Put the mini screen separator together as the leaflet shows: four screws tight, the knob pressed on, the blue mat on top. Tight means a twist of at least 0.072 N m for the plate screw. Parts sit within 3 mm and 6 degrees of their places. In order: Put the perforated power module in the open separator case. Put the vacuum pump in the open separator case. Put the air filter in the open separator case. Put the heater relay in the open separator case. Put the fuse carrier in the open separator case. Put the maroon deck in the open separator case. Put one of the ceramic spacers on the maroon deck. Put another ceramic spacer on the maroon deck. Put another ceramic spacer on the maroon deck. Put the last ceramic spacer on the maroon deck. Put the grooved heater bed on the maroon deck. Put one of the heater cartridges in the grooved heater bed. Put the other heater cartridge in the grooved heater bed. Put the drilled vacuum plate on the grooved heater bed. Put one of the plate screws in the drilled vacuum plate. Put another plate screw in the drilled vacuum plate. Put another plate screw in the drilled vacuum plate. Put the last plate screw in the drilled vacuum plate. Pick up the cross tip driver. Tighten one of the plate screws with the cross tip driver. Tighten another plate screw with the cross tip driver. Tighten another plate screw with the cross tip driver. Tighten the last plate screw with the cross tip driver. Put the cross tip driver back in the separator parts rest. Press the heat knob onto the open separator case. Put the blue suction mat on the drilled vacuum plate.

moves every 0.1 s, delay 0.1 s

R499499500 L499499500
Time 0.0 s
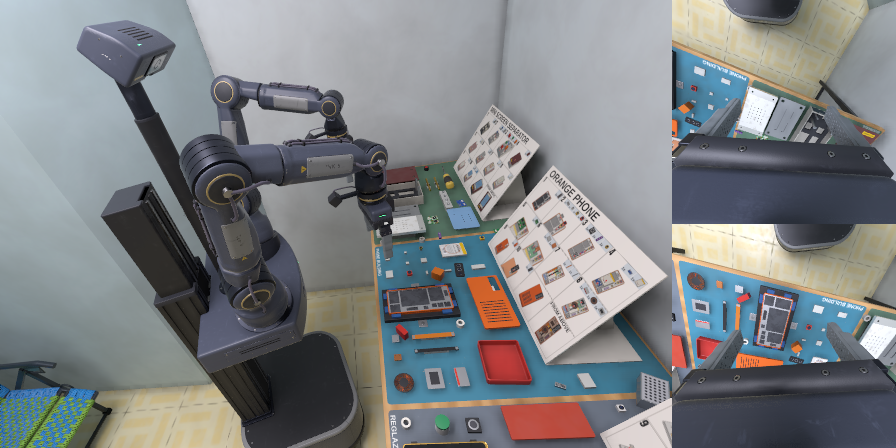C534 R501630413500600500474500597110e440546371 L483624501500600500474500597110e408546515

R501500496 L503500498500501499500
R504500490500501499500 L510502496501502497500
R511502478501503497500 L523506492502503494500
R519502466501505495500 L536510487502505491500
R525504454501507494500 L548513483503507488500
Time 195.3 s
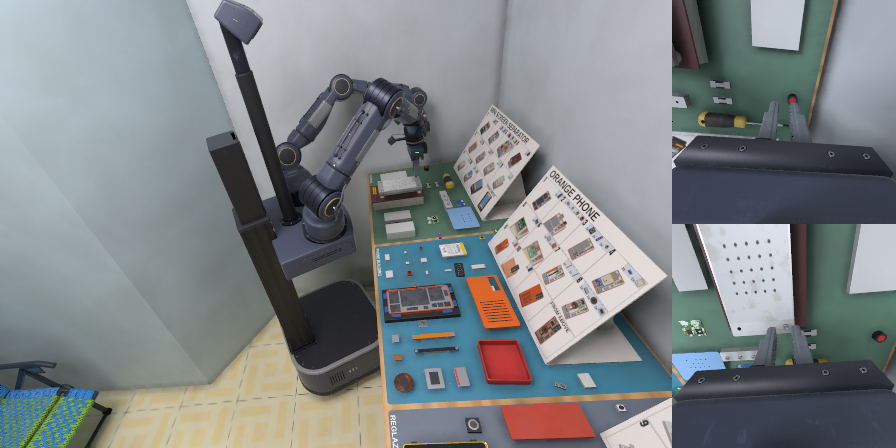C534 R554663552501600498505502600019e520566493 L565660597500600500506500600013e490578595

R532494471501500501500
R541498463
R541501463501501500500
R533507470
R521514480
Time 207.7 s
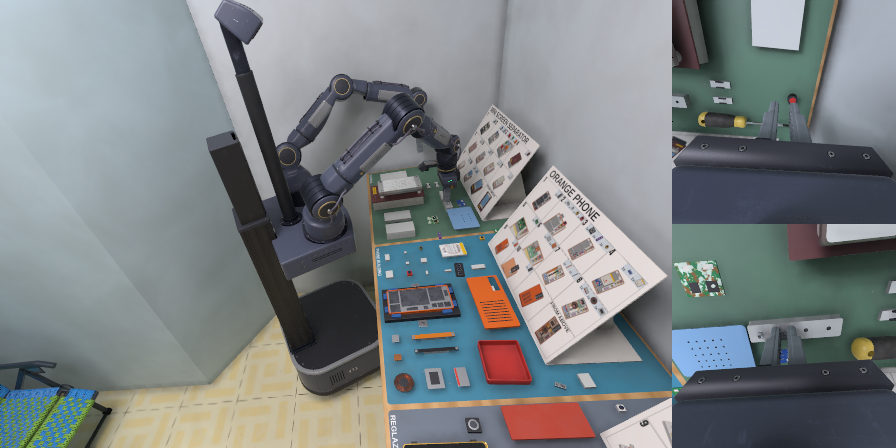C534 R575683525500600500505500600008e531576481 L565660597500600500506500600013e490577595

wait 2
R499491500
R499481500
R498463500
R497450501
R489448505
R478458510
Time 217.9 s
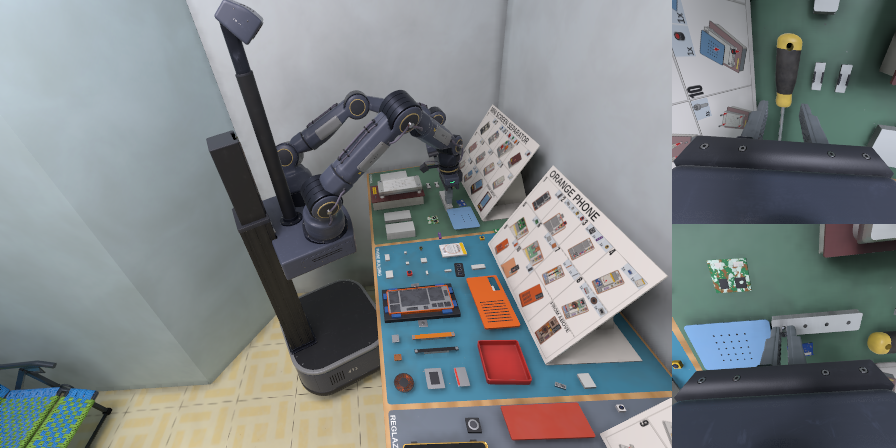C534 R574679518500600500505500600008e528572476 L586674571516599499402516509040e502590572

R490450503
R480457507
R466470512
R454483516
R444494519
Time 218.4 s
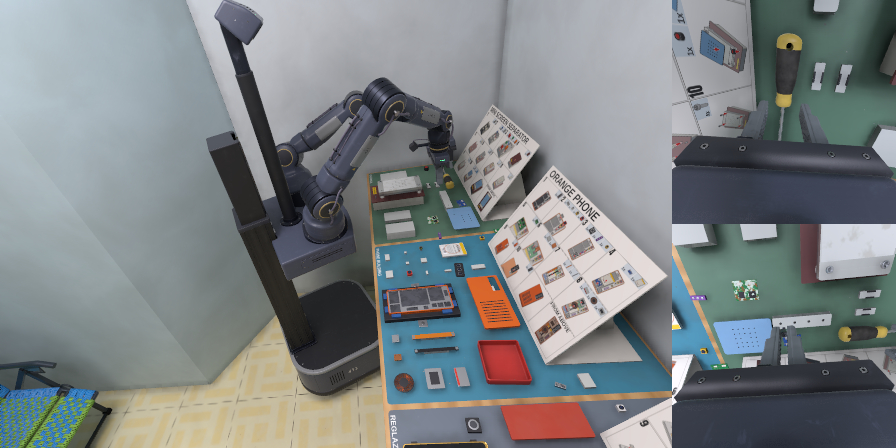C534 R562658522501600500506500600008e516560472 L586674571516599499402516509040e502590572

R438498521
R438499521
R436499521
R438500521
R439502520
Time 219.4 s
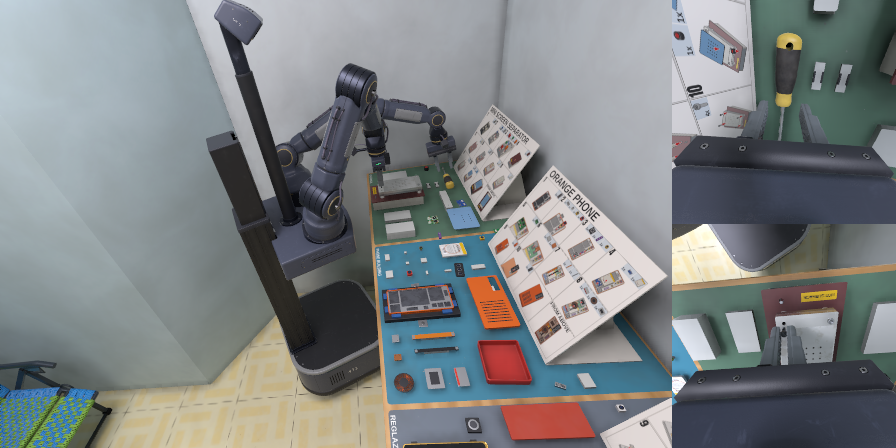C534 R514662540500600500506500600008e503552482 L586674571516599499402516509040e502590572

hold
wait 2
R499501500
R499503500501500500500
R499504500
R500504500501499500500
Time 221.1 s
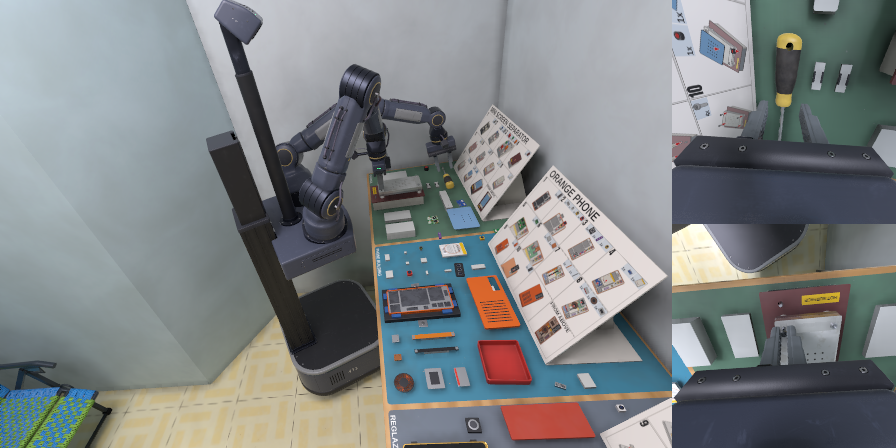C534 R514666539500600502505498600008e505553483 L586674571516599499402516509040e502590572

R499504500
R499504500
R499504500
R499503500
hold
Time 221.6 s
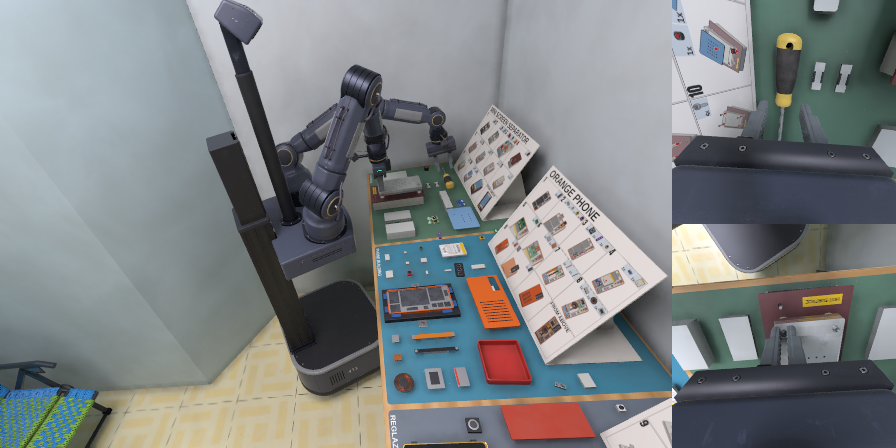C534 R514668539500600502505498600008e506553484 L586674571516599499402516509040e502590572

R499499500
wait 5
R499499500500500499511
hold
hold
hold
R500498500 L499500500
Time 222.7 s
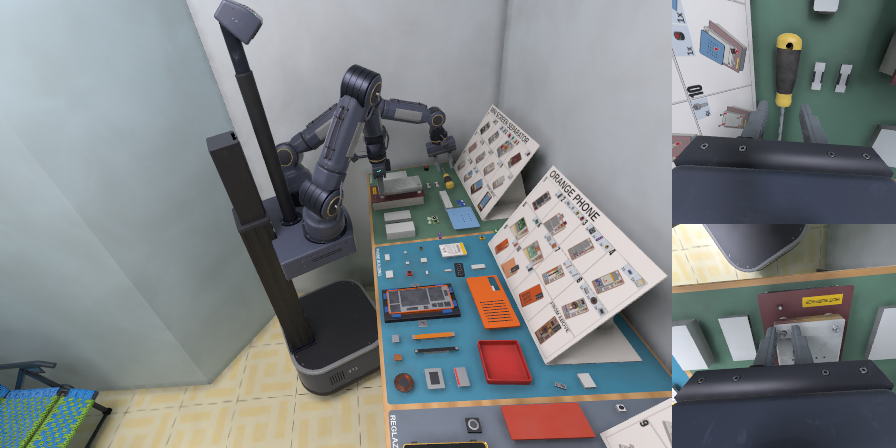C534 R514668539501600502505498600019e505553484 L586674571516599499402516509040e502590572

R500493499 L500503500
R504484498502500500500 L500508500500501500500
R513473496506500500500 L501514500
R524465493511500500500 L502519500500501500500
R537460489516500500500 L503521500
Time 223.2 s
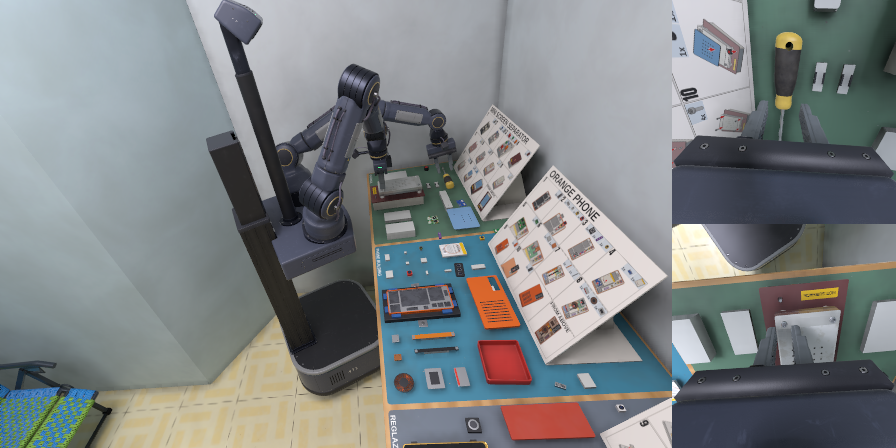C534 R518660538501600508505492600019e502551473 L587679571516599499402516510040e504594572

R544461486519500500500 L502518500
R547461485521500499500 L501512500
R548460485522500499500 L500508500
R547460486521500499500
R546461486520500499500
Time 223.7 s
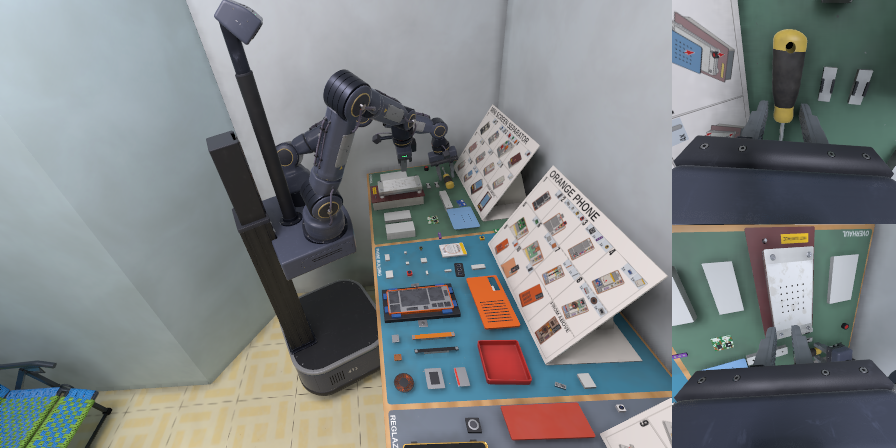C534 R541640531502591542505458591019e494550453 L588686571516599499402516510040e506598572

R543463487519500499500
R537468489517500499500
R524478493512500499500
R514486496507500499500
R505494499
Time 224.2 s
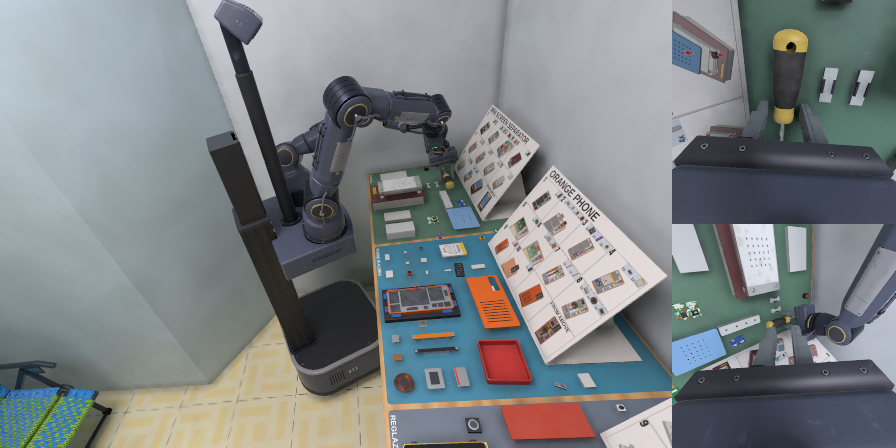C534 R559625525504576564504435576019e494552448 L588686571516599498402516510040e506598572

R500498500
R499499501500500500500
hold
L499500500500500500460
R498500500
L498499501
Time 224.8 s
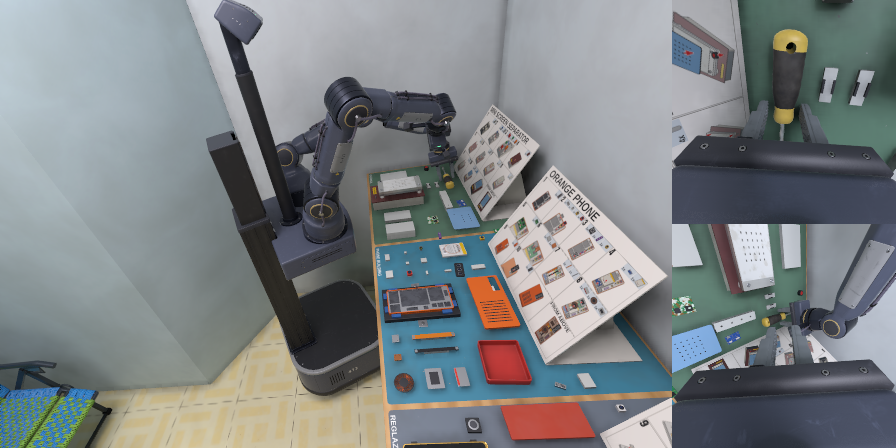C534 R561623524504575566504434575019e495552448 L588686571516599499402516510038e506599572

hold
hold
L499499500
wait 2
R499499501500500500533 L498491500
L496482500
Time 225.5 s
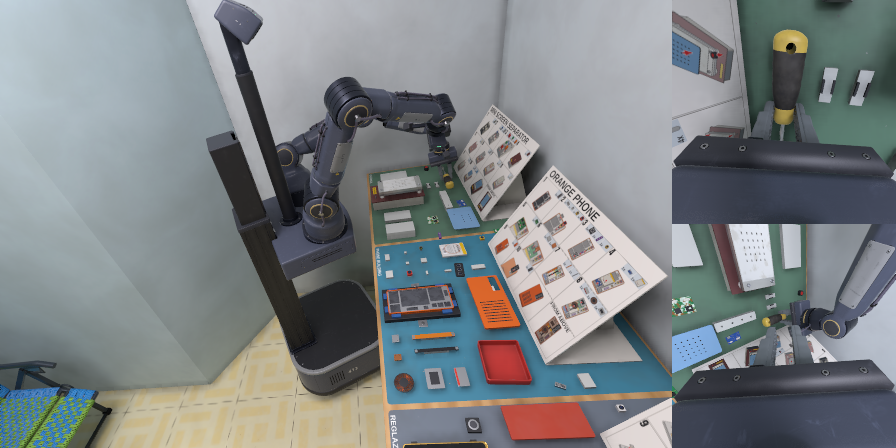C534 R561623524504575566504434575019e495552448 L588686571516599499402516510025e505598572

L492466498498500500500
L486454494494500500500
L479447481486499501500
L472449468477499502500
L467455458470498503500
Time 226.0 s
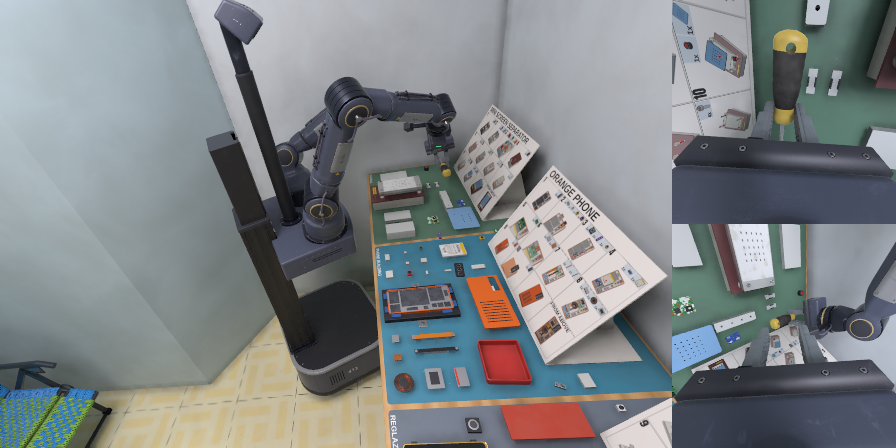C534 R561623524504575566504434575051e495552448 L581666566515598486402516507025e497581578

L464458452465498503500
L464461452465498502500
L468464457468499501500
L476473468476499501500
L485483480484499501500
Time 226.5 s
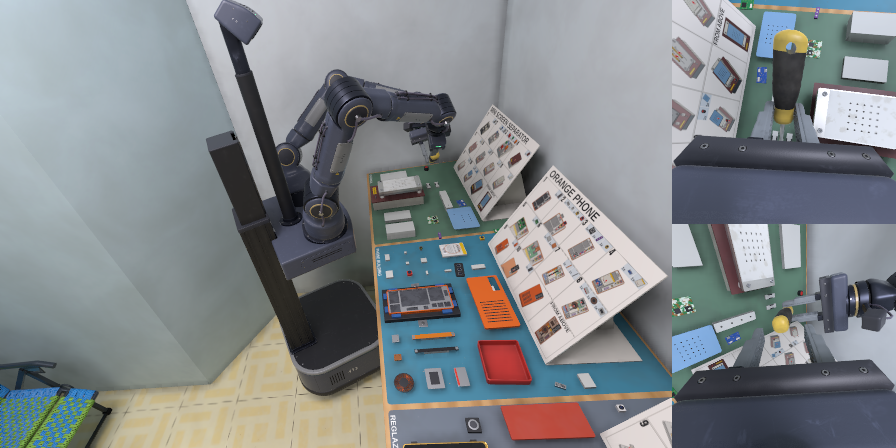C534 R561623524504575566504434575052e495552448 L565647544513577437401513496025e485571593

L492491490492500501500
L497497497
hold
hold
hold
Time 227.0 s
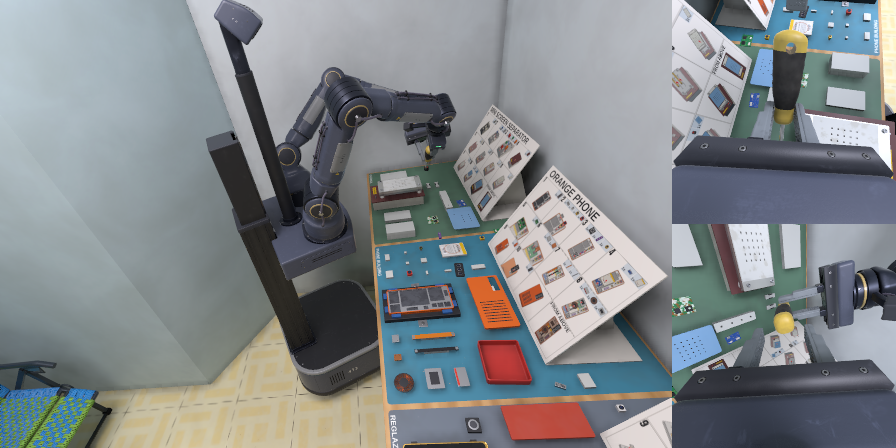C534 R561623524504575566504434575052e495552448 L562644540512570430401511494025e484571595

hold
R498502503
R498505506
R499511511
R500517515
R500522519
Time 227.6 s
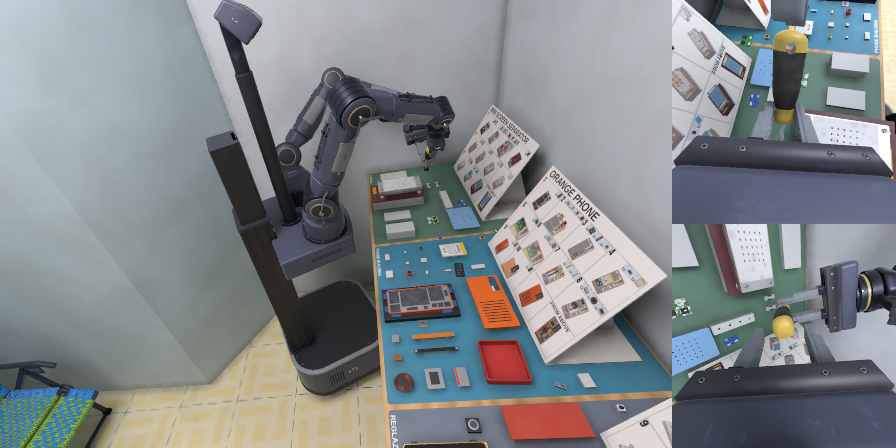C534 R561627527504575566504434575052e497553448 L562644540512570430401511494025e484571595

R499523521501500500500
R499522521
R499519518
R499514513500500499500
R499508508
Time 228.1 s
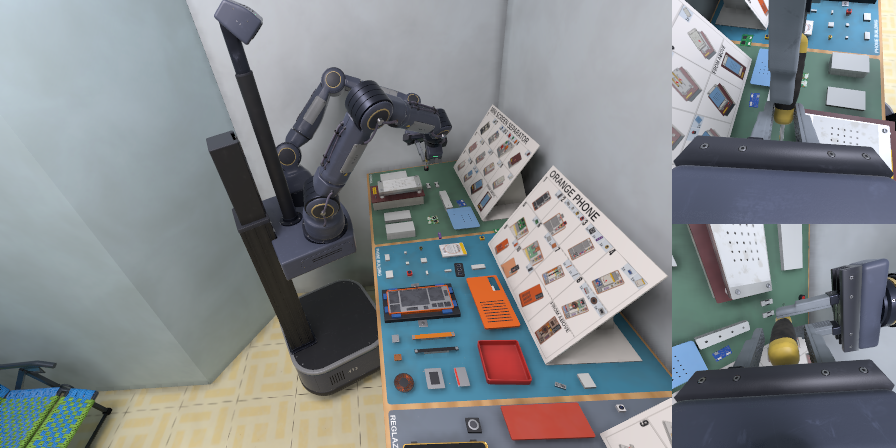C534 R562639538504574567504433574052e508558452 L562644540512570430401511494025e484571595

R499503504
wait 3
R499499500500500500460
R499499500500500500460
R499500500500500500460
hold
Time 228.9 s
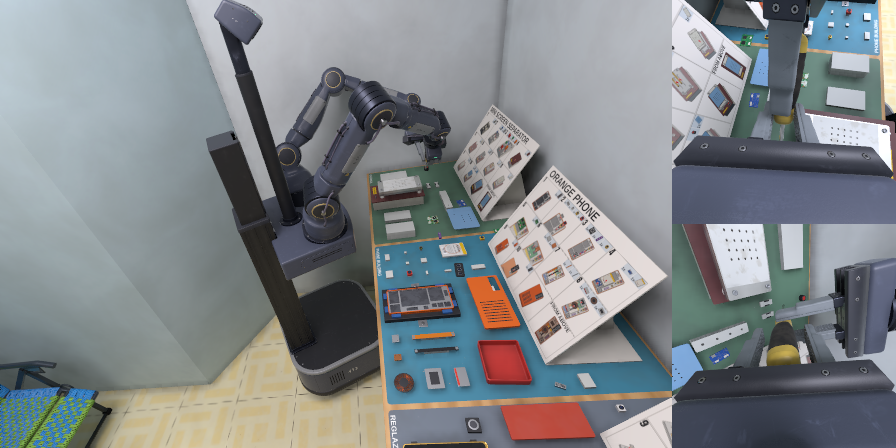C534 R562640539504574567504433574049e509558453 L562644540512570430401511494025e484571595

R499499500500500500460
R498499500500500500465
hold
hold
R499499500
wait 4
L499499500500500500519
hold
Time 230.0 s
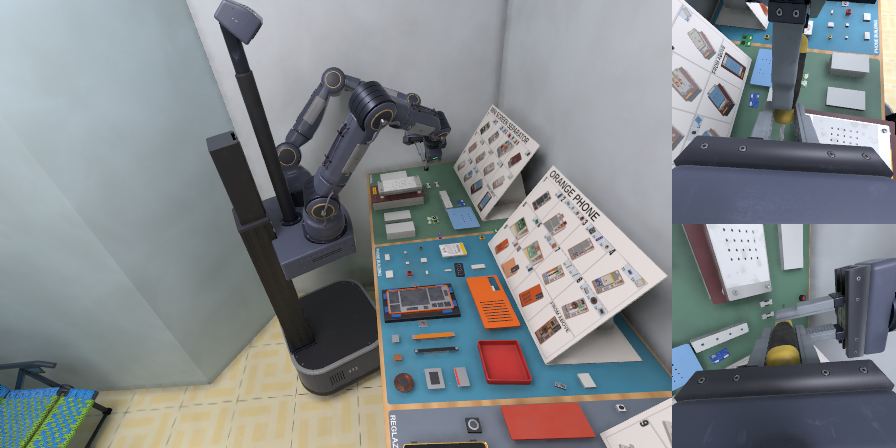C534 R562640539504574567504433574029e509558453 L562644540512570430401511494025e484571595

hold
hold
hold
hold
L498496503
L497491508
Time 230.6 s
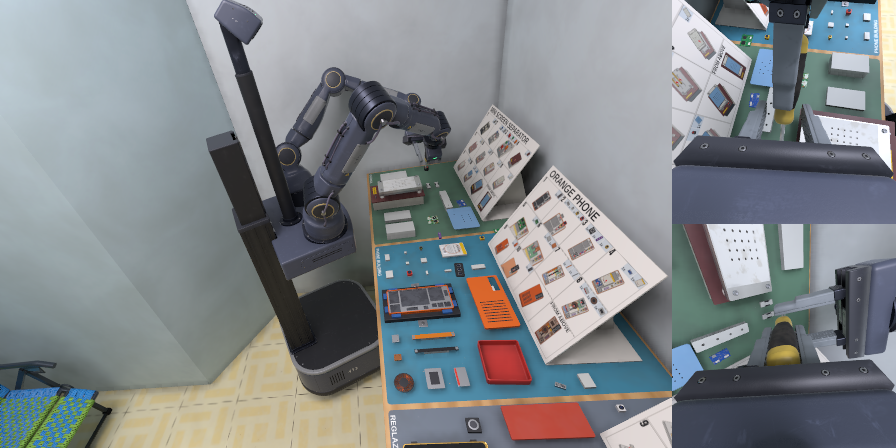C534 R562640539504574567504433574029e509558453 L562644540512570430401511494044e484571595

L494484518
L491477527501502500500
L481480533504509500500
L469492534508518500500
L456507535512527499500
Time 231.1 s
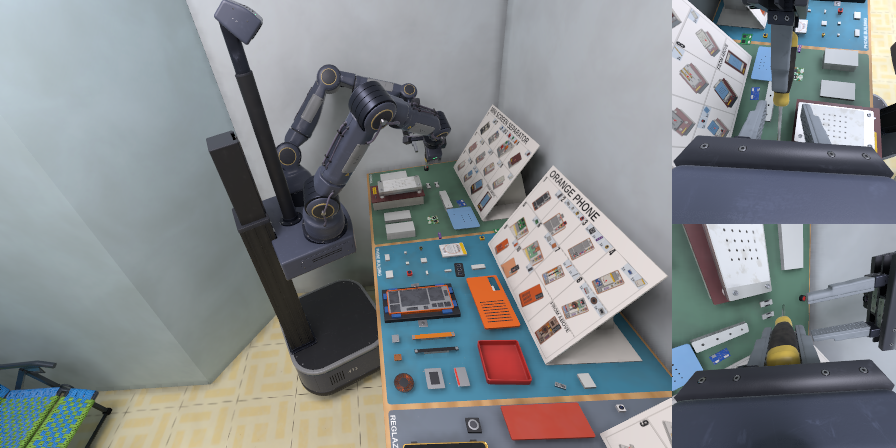C534 R562640539504574567504433574029e509558453 L557636552507573432401511503044e478567599

L447517538516534498500
R498499500499497500500 L442522540518538496500
R496498500498491500500 L440523541519540494500
R493497500496481499500 L442522541517540491500
R490495499493469498500 L444522541516540489500
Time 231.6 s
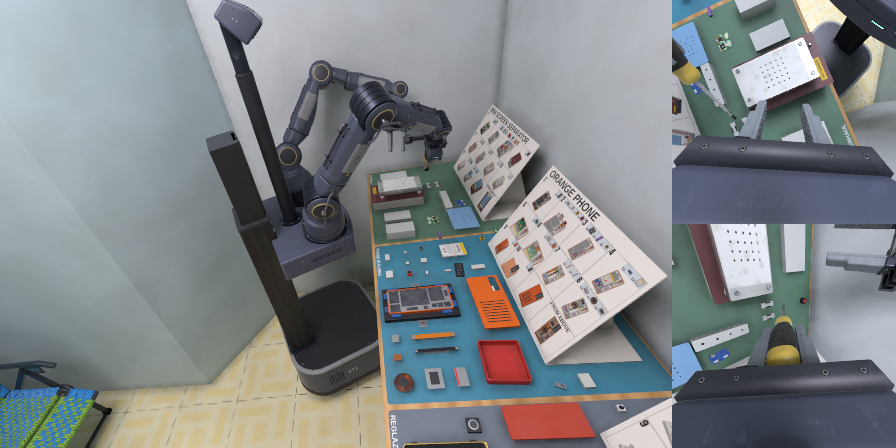C534 R561640539500575566500434575029e510559453 L533644570481588456418510556044e472563600

R488494498490459497500 L445522541515539487500
R488493497489453495500 L446522540514539486500
R488493496490450493500 L449521538511537485500
R489493495491448491500 L453519536508535485500
R491493495492448490500 L462515528506528487500
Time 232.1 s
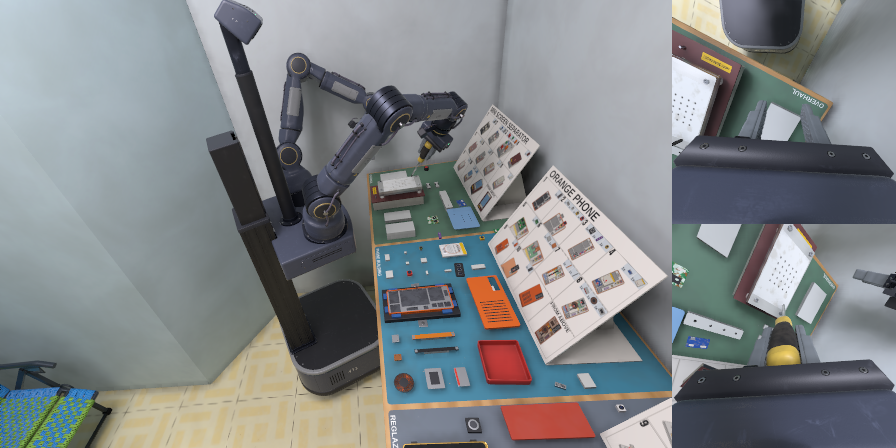C534 R556637537464587535437450559029e523567465 L504656593489599494481504598044e445551603

R493493496494449489500 L474509518503519491500
R494493497497449488500e505505521 L485505509502511495500
R495493497500448487500e501501514
R496493498502449487500 L498500500
R496492499504450488500
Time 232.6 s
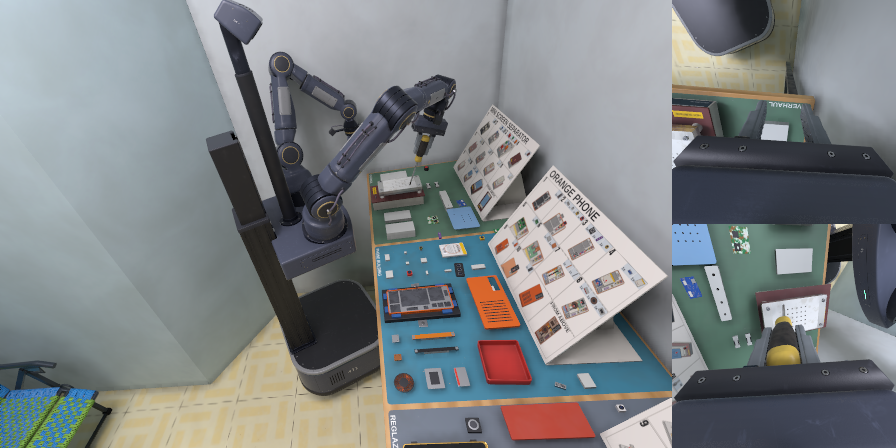C534 R553634536471595496406470484029e525568475 L495660600500600500506500600044e436549603

R496491500506449489500
R497492501508448490500
R497492503509450491500
R496493503509455494500
R496493503508464496500
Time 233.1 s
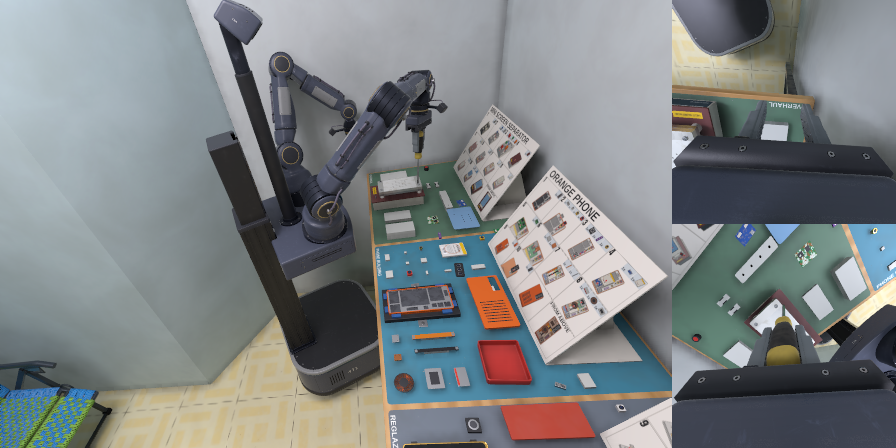C534 R552630537496600493452492413029e520564469 L495660601500600500506500600044e436549603

R497495502506475498500e500501487
R497497501504486499500
R498499500502494500500
hold
hold
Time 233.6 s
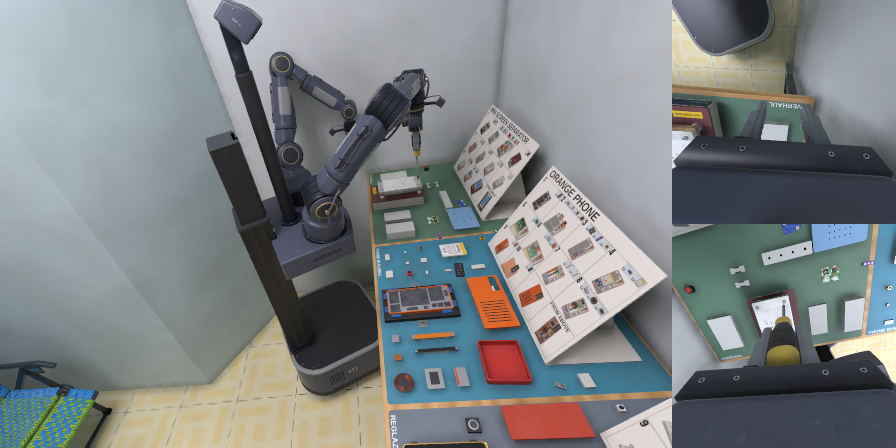C534 R551628538500600500483500402029e520564465 L495660601500600500505500600044e436549603

hold
hold
R499500499
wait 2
R500499499
hold
R499499499
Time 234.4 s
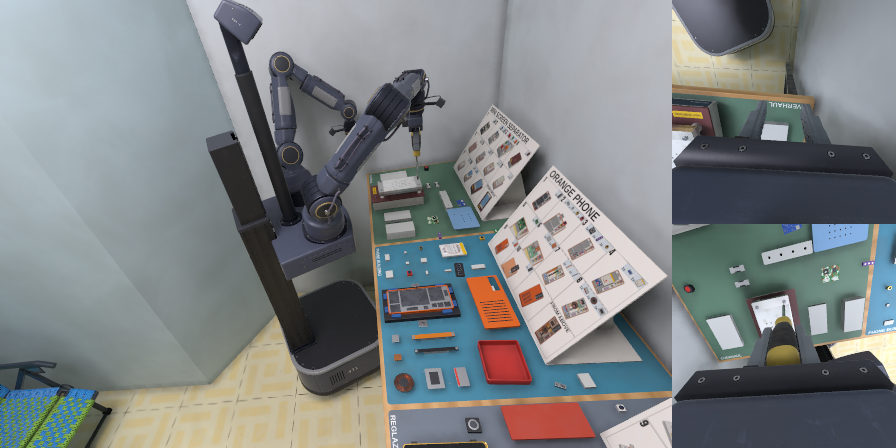C534 R551629537500600500482500402029e520564465 L495660601500600500505500600044e436549603

R499501499
R499505499
R499508499
R499509499
R500508499
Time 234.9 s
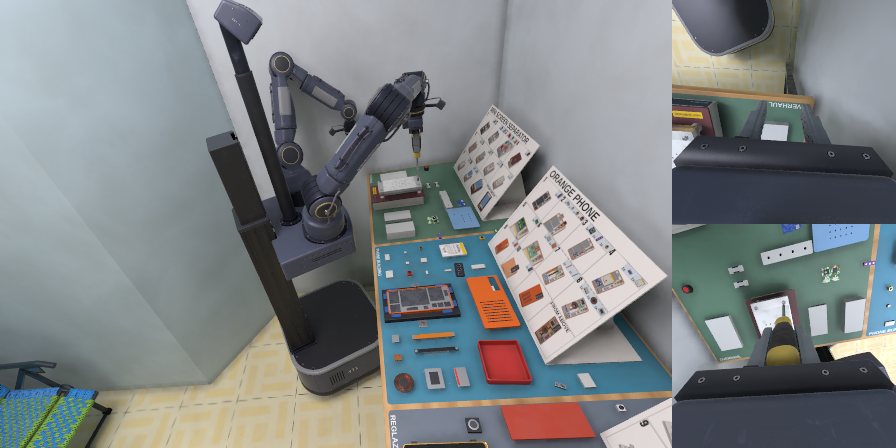C534 R551631537500600500482500402029e521565465 L495660601500600500505500600044e436549603

R500508499
R499506499
hold
R499501499500513500500
R499501500500535500500
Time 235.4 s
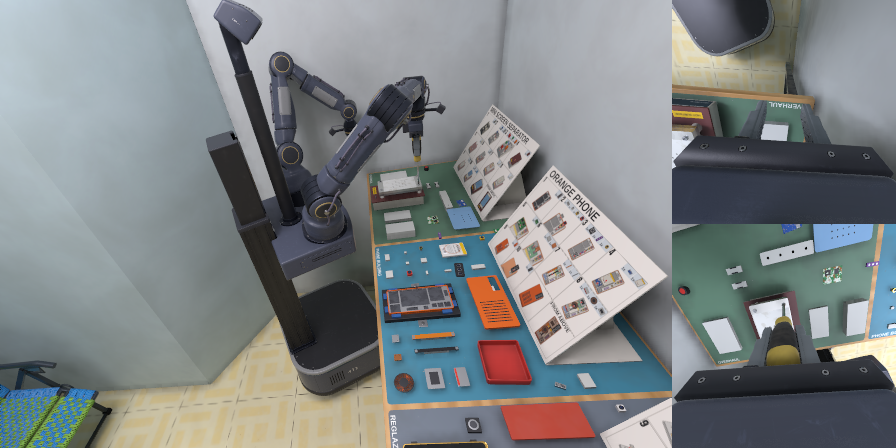C534 R551634537500600500481500402029e521565465 L495660600500600500505500600044e436549603

R499501500500553500500
R499501500500560500500
R499501500500561500500
R499501500500560500500e493494506
R499501500500561500500
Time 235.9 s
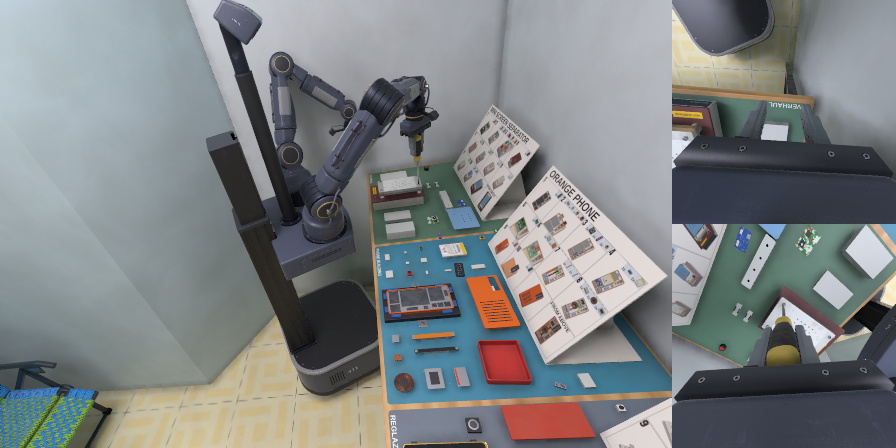C534 R551634537500600500410500457029e516560469 L495660601500600500505500600044e437549603

R499501500500561500500
R499501500500560500500
R499501500500561500500
R499501500500560500500
R499501499500561500500
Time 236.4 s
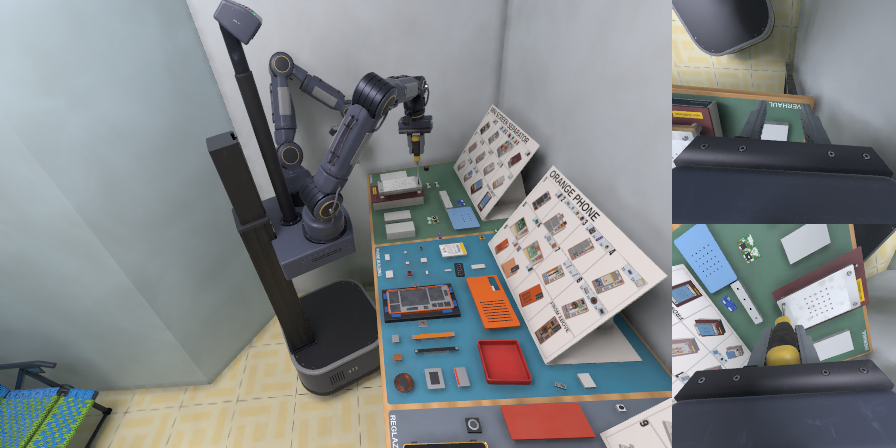C534 R551634538500600500419500559029e511556473 L495660601500600500505500600044e436549603

R499501499500561500500
R499501499500560500500
R499501500500561500500e495497506
R499501499500560500500
R500501499500561500500
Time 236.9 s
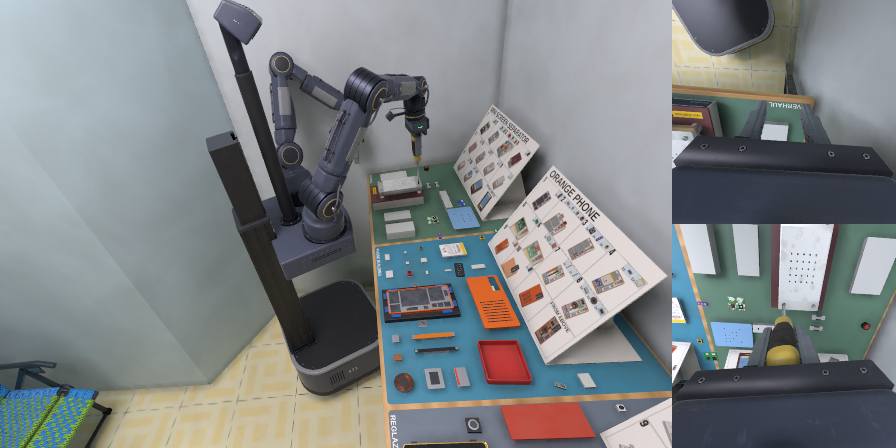C534 R551634538500600500513500599029e507554476 L495660601500600500505500600044e436549603

R500501499500561500500
R499501499500562500500
R499501499500561500500
R499501499500560500500
R499501499500562500500
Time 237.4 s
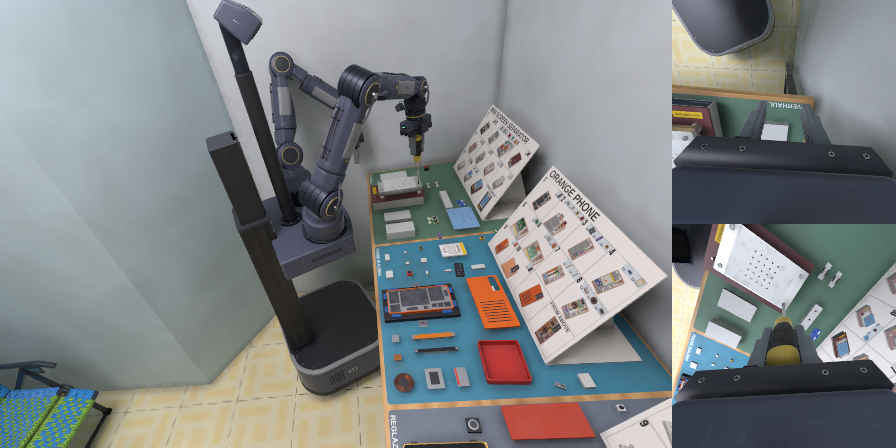C534 R551634537500600500593500537029e503552480 L495660601500600500505500600044e436549603

R499501499500549500500
R499501499500526500500
hold
hold
hold
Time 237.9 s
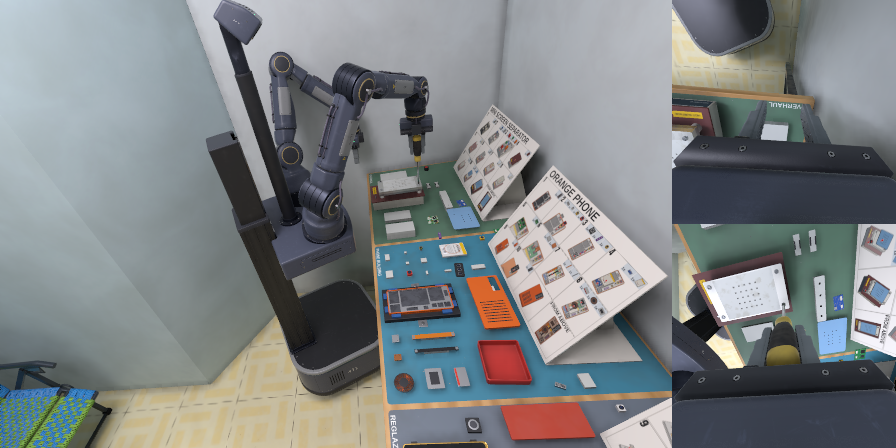C534 R551634537500600500598500482029e501551482 L495660601500600500505500600044e436549603

R499498499
R499495499500496500500
R499495499500476500500
R499497500500455500500
R499498500501443500500
R499499500501440500500e511505490
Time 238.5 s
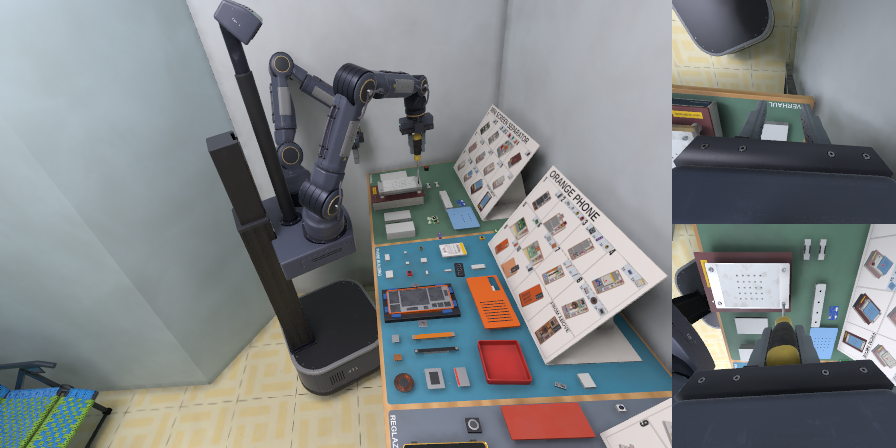C534 R551633537500600500597500524029e503551480 L495660601500600500505500600044e436549603

R498499499500440500500
R498499499500441500500
R498499500500440500500
R499499500500440500500
R499500500500440500500
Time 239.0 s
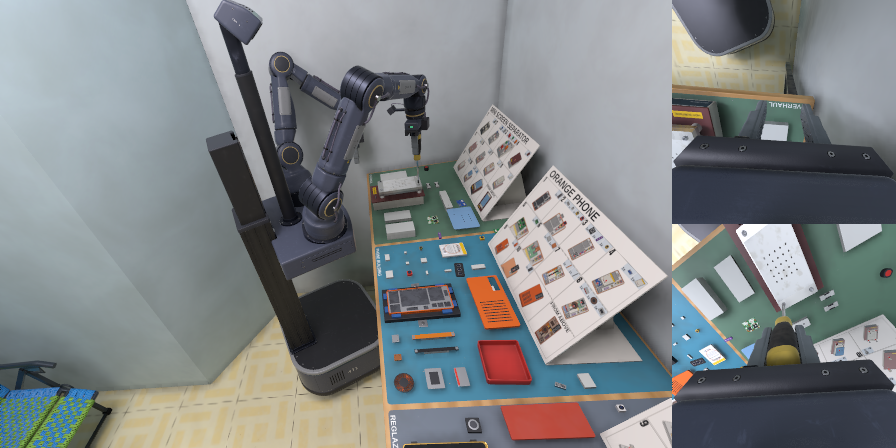C534 R551633538500600500525500597029e507554476 L495660601500600500505500600044e436549603

R499499499500440500500
R498499499500440500500
R499499499500439500500e511507491
R499500499500440500500
R499500499500441500500
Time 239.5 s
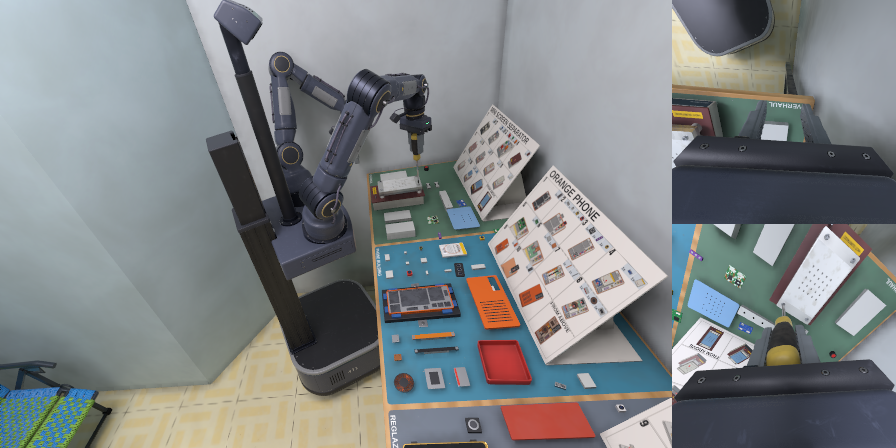C534 R551633538500600500426500568029e512557472 L495660601500600500505500600044e436549603

R498499499500441500500
R499499499500440500500
R499499499500441500500
R500499499500441500500
R500499499500440500500e512510492
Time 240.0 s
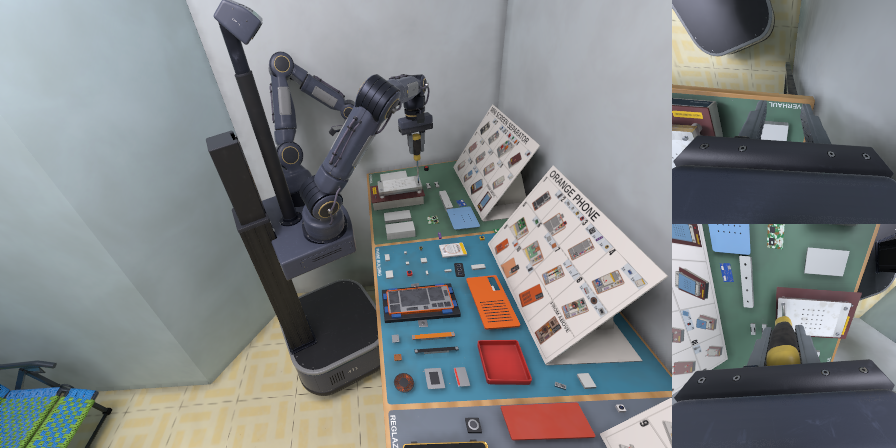C534 R551633537500600500405500469029e516560469 L495660601500600500505500600044e436549603

R500500499500439500500
R499500498500439500500
R499500499501443500500
R499502499501463500500
R499506500500489500500
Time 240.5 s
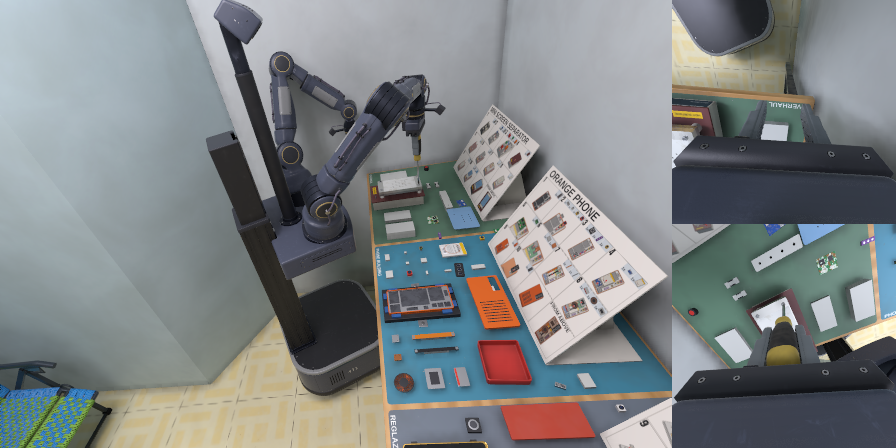C534 R551633537500600500477500403029e521564465 L495660601500600500505500600044e437549603

R499505500500521500500
R499502500500546500500
R499502500500558500500
R499502500500561500500e492494506
R499502500500562500500
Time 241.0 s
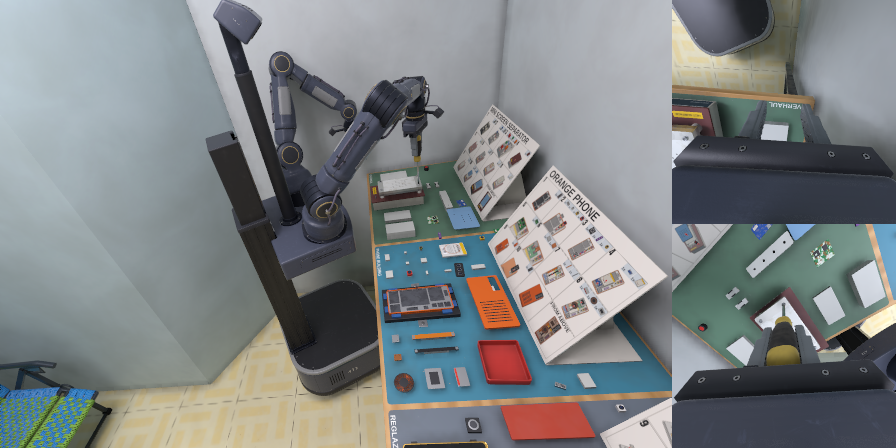C534 R551634537500600500428500431029e517561468 L495660601500600500505500600044e437549603

R499502500500561500500
R499502500500562500500
R499502499500562500500
R499502499500562500500
R499502500500562500500
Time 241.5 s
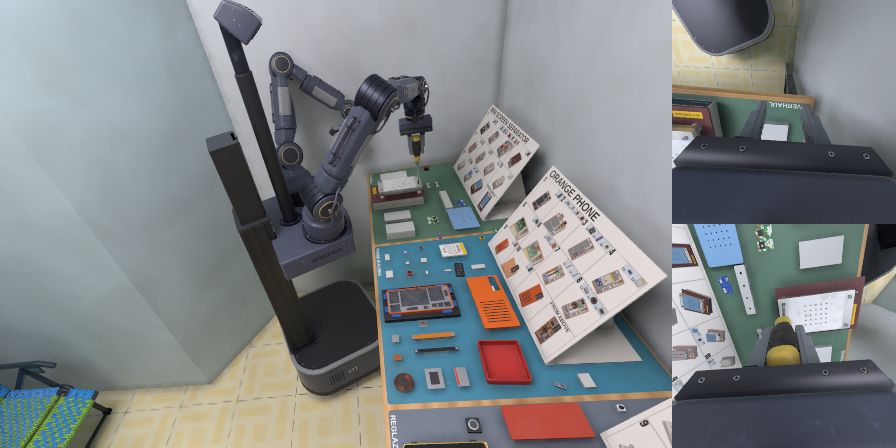C534 R551634537500600500402500520029e513558471 L495660601500600500505500600044e436549603

R499502500500561500500
R500502499500561500500
R500502499500562500500e495496506
R500502499500562500500
R500502499500563500500
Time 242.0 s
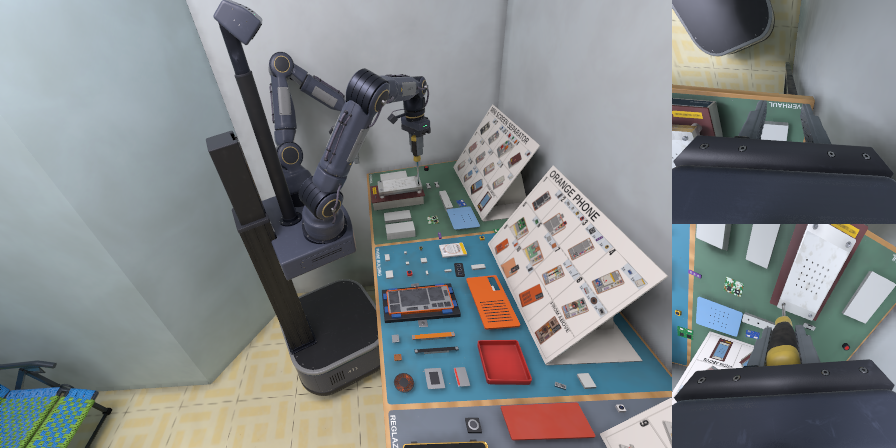C534 R551634538500600500481500598029e508554475 L495660601500600500505500600044e437549603

R499502499500561500500
R499502499500561500500
R499502499500561500500
R499502499501562500500
R499502499501561500500
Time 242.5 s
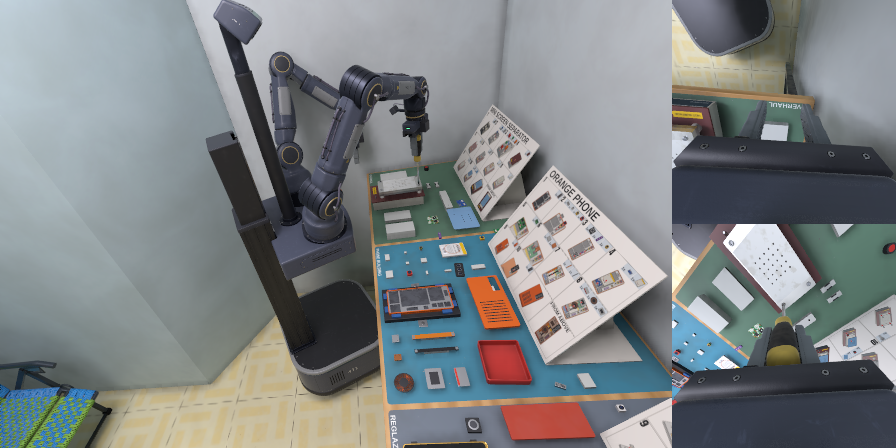C534 R551634538500600500577500564029e504552479 L495660601500600500505500600044e437549603

R499502499500561500500
R499502499500557500500
R499502499500538500500
R499502499501515500500
hold
